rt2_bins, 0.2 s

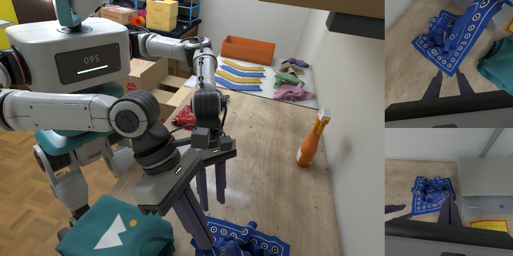R 740 -120 1046, 54 14 -83, 27 -96 1, 2. L 654 26 943, 31 -9 -94, -29 -96 0, 40. Base. Camera 868 -337 1466, -53 62 -58, 72 69 9

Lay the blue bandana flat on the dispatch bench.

0 128 128 128 128 128 128 255 132 126 111 129 130 133 175 128 128 128
